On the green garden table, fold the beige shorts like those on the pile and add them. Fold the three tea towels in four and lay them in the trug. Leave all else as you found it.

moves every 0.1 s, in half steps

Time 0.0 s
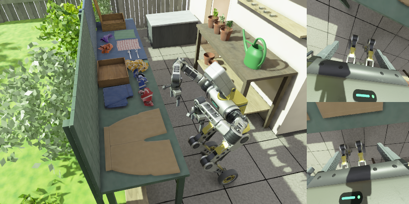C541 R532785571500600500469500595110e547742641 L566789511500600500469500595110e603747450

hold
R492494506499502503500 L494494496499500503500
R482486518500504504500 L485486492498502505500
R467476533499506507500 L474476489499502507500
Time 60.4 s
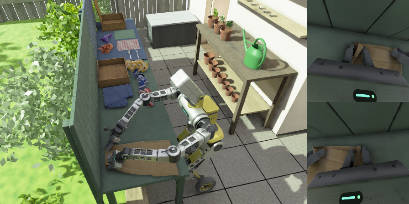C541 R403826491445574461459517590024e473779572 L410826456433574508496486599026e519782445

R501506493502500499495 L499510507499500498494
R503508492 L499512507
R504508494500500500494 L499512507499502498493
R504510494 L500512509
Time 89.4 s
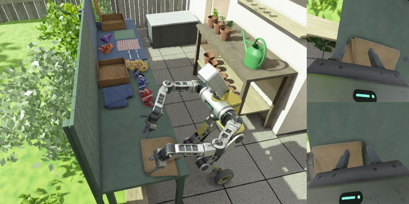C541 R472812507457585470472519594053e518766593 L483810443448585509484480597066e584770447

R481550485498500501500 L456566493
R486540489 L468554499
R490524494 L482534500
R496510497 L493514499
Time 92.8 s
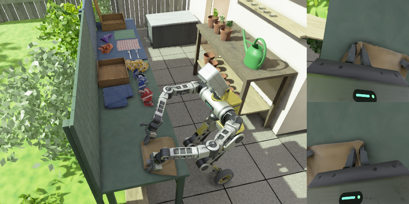C541 R472825500456585470473520594015e519775585 L478825449448585509483480597015e578779451

R503510492502500499493 L499512507499500498493
R503508492501500497493 L498512510499500498493
R503510492501500497495 L499512507499500498495
R501512493502498499495 L498512505501502497495
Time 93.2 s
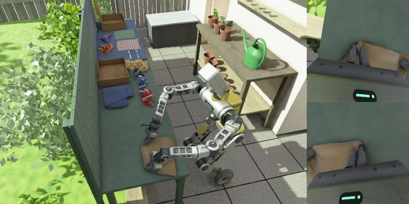C541 R472825499456585470473520594007e519774584 L478825450447585508483480597010e578779451

L499514503501502497495
L499514503499500498495
L498514501499500498495
hold
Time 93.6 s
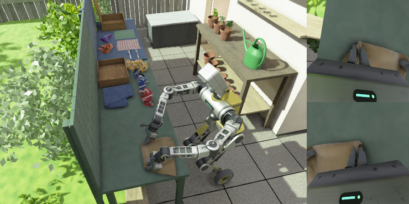C541 R472825499456585470473519594007e519774583 L477825450447585508483480597009e578779451

hold
R504500500501500497500 L503502501
R511486503 L509488500
R515466508 L516466501
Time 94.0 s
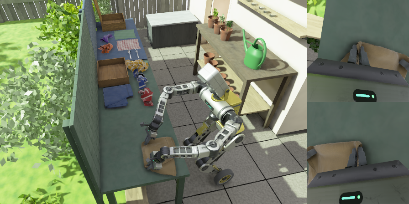C541 R473823499457585470473520594006e519773584 L478825451448585508483480597009e579778450

R521448510 L522444500
R523438510499502503500 L526436502499498503500
R528440510499502507500 L528440501496498506500
R532444510500500509500 L530444502495498507500
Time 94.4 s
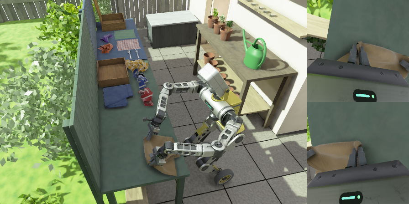C541 R478812501455584470473519594006e519766588 L483812451446584507483481597009e585773446

R534446509503500510500 L531444504495498507500e538472478
R534448509503502510500 L532446506495498507500e539472480
R537448510502502508500 L534448505494498510500e544472480
R539448511500502509500 L537448506494496510500e540478482
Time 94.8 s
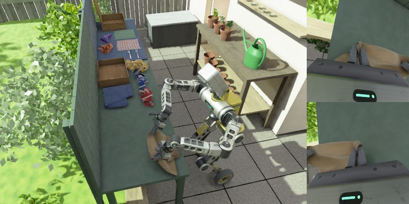C541 R486800503449581471472516595006e520759591 L490801452441581503483484597009e594767441

R539450511501502511500 L537448506495496507500
R539450509503502510500 L537448506495498507500
R537448510503500510500 L538448508493498508500
R536448509503500510500 L538446508493496508500
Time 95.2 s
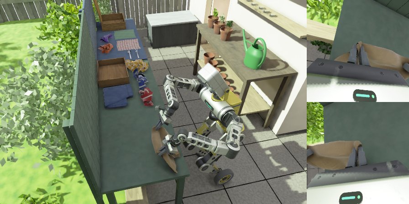C541 R495789505442577472472514595006e523751592 L499790454436577498481487597009e602764438

R532448510501502511500 L535444507494496510500
R526446507501502511500 L532444506494498510500
R522444507503502510500 L530442507493498508500
R515444508502500508500 L530442509494496505500e521476501
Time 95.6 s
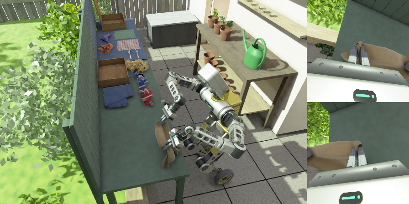C541 R500777506436572473472511595006e526744592 L506778456431572494480489597009e608761437

R510444511501496506500 L527442513496494505500e515474503
R505442518500496504500 L523444519497494504500e508472507
R503444523502496504500 L520446526496494502500
R499448528502496504500 L518446531496494502500
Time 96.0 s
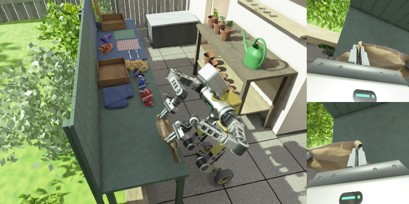C541 R502765510434570472469509595006e528739596 L511766460429570489476491597009e610755438

R499448532500496504500 L515448537497494504500
R496450536500496504500 L512450541497494504500
R493452539 L510452542496496502500
R492454540502498504500 L507454544496496502500
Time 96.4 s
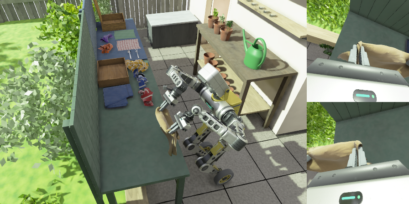C541 R501755517433568470466508594006e530736603 L514755469428568485473493596009e608749442

R491454543500496504500 L505454545497494504500
R490456546500496504500 L504454547
R488458547502498504500 L502456548498496501500e483460533
R487458545502498504500 L502458548496494502500
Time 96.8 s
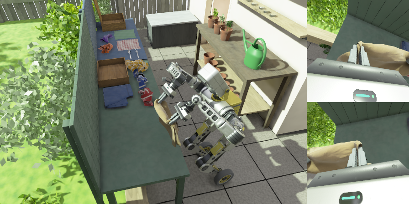C541 R499745527432566469464507593006e531735611 L515745479428566482470493595009e603741448

R487458545502496504500 L501460546496494502500
R489466539 L500468538496496502500
R491478527501498502500 L499476525
R496488513 L499486512
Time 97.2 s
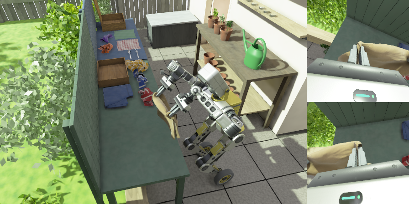C541 R496738535432565468462506592006e532734617 L514738488427565478467495594009e600735454

hold
hold
hold
hold
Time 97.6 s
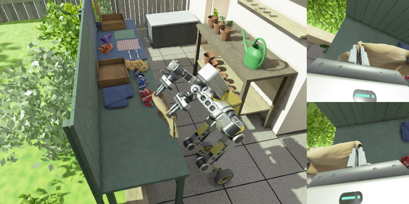C541 R496737535432565467461506592006e532734618 L514737488427565478467495594009e600735455

hold
hold
hold
B501500499
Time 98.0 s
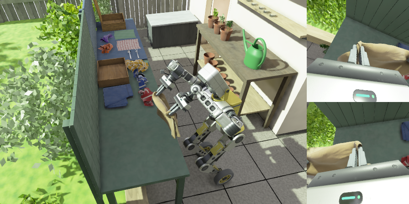C541 R496737535432565467461506592006e532734618 L514737488427565478467495594009e600735455

B501500494
B500500486
B500500478
R499498503 B500500470
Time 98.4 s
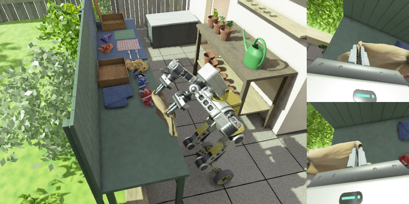C541 R495737540430565470465506593006e534734621 L512737492426565481471495595009e595735456

L500500500 B500500463
R499500503 B500500456
R500500504501502502500 B500500449
L500500500 B500500443
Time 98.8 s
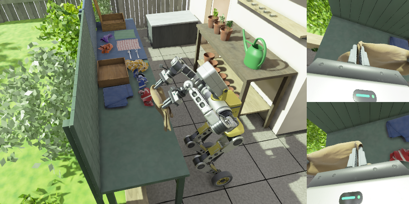C541 R493737556427565479477505597006e542734632 L503737507425565491483495598009e582735460

B500500438
B500500433
B500500428
B500500424
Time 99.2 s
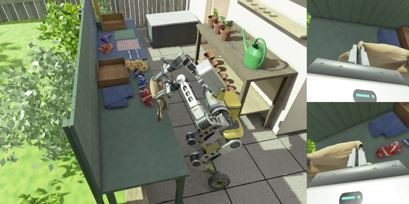C541 R495737582424565495497505600006e558734646 L495738531424565506503495600009e562735470

L500498500 B500500421
B500500419
R501500502 B500500418
L502500499 B500500417
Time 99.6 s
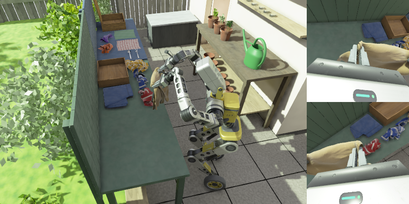C541 R504737612425565513522505597006e580734659 L491737563428565524527495596009e542734487

B500500417
B500500417
B500500418
B500500420
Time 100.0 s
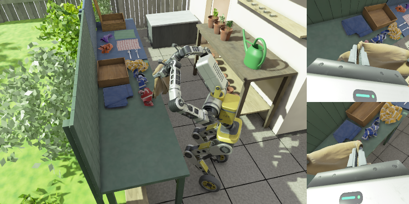C541 R520737640431565531545505589006e605734666 L496738595436565541550495587009e526734509

B500500424
B500500427
B500500431
B500500436
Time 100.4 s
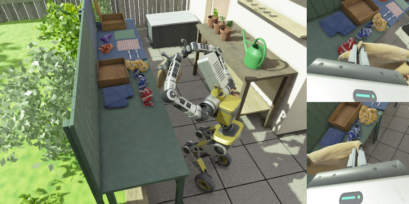C541 R540737660439565546564505577006e629734667 L506738622447565554568495573009e516734531

B500500442
B500500448
B500500454
B500500461
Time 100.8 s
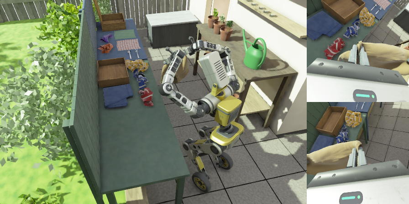C541 R556737672447565555575505566006e646734664 L517738640456565562579495562009e513734548

R499498498 L498500496 B500500468
R499498498500500500500 B500500476
B500500483
R500500500 L496498497500500500500 B500500491
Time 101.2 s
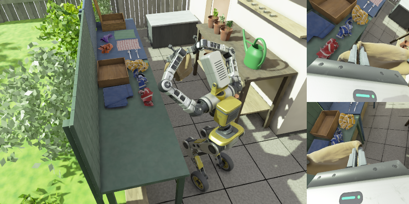C541 R565737676452565559580506560006e654734662 L524738647461565565583495555009e512735556

B502500497
B508500500
B517500501
B527500500
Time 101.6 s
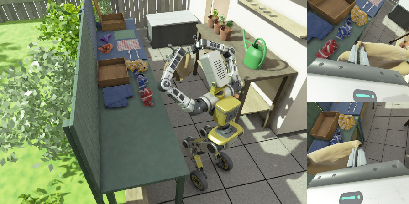C541 R564737679452565559580506559006e652734664 L522737650461565565583494555009e510735559

L498502501 B536500500
B543500499
B550500499
B556500499
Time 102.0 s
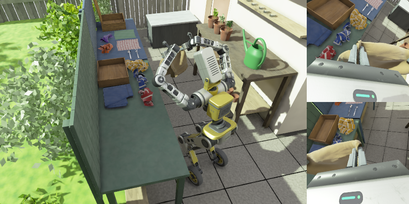C541 R554737694452565559580506559006e642734679 L512737665461565565583494555009e500735574

B562500500
L498500501 B565500500
B568500499
B569500499
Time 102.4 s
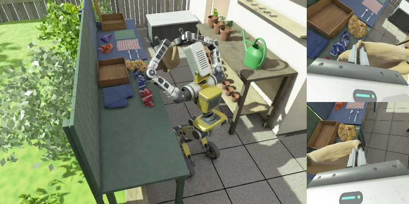C541 R538737717452565559580506559006e626734702 L496737688461565565584494555009e484735598

B570500499
B569500499
B566500499
B563500500
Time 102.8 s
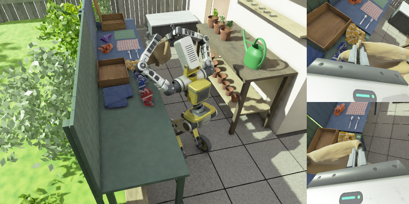C541 R521737742452565559581506559006e609734726 L479738713462565565584494554009e467735622

B558500500
B553500500
B546500499
B539500499
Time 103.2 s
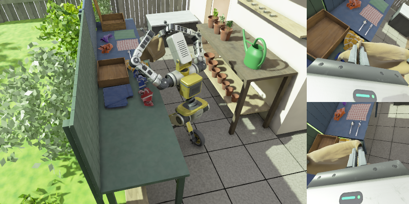C541 R508737761452565559581506559006e596734746 L466738733462565565584494554009e453735642

B531500500
B522500500
B513500500
B504500501
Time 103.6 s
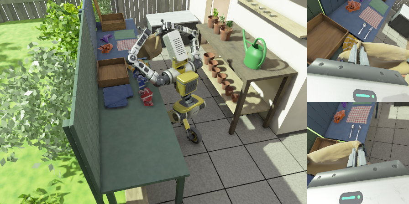C541 R502738770452565559581506559006e590734754 L460738741462565565584494554009e447735650

B500500506
B499500513
B500500522
R498500501 B500500531
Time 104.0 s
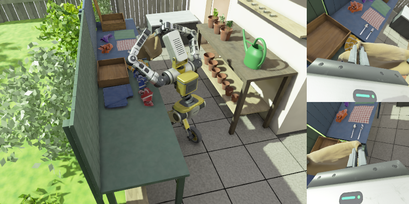C541 R498737767450565558578506562006e587734755 L457737737459565564582495557009e448735646

L498500496 B501500540
B501500547
R500500500 B500500554
L499498498 B500500560
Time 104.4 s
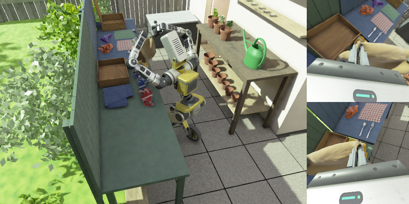C541 R482737758443565550569506572006e572734758 L446738723451565558573494568008e450735631

B500499566
R500500500 B500499571
L499500498 B500500575
L498500496500498500500 B500501578
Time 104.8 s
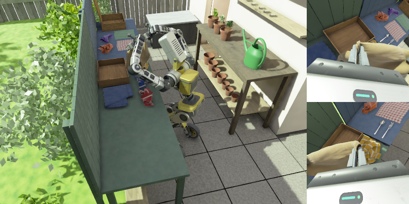C541 R462737741434565537553506585006e550734759 L435737698440565547558495582008e457735609

L498500496 B500500581
R502498499 B500500583
B500500583
B500500582
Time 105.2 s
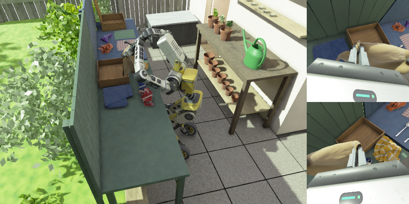C541 R444737714426565520530506595006e524734754 L427738667430565530535494593008e471735586

B500500581
B500500579
B500500575
B500500571
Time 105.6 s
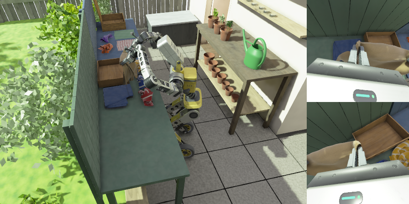C541 R433737686424565502507505600006e501734744 L428738636425565513512494599008e490735568

B500500566
B500500561
B500500555
L500498500 B500500548
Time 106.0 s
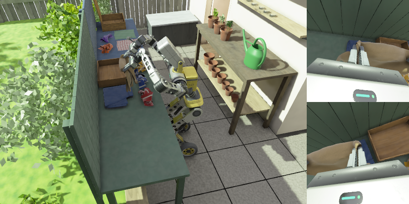C541 R429737662425565488488505599006e486734732 L434738612424565499493494600008e507735557

R500500504 B500500540
L501500502 B500500532
L501500502 B500500523
B500500515
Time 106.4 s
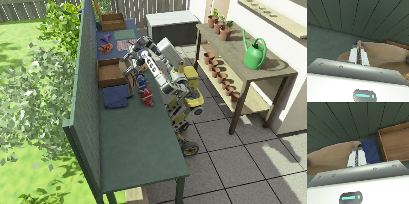C541 R429737650426565480478506597006e478734725 L439738600425565491483494598008e517735553

R500498504 L500498500498500501500
hold
L500500500
hold
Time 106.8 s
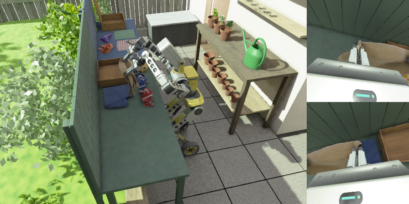C541 R429737649427565479477506597006e478734724 L439737599424565490483495598008e518735552

hold
hold
R500500500 L500500500500500500500
hold
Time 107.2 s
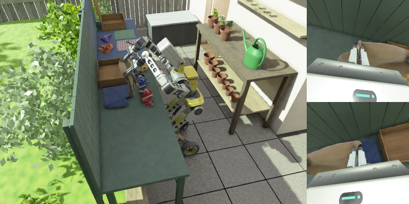C541 R429737649427565479477506597006e477734724 L439738599424565490483494598008e518735552

hold
hold
hold
hold
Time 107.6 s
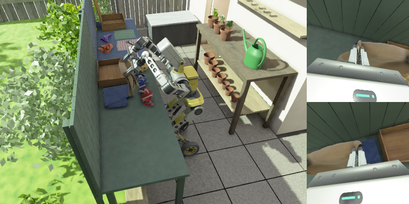C541 R429737649427565479477506597006e477734724 L439738599424565491483494598008e518735552

hold
hold
hold
hold
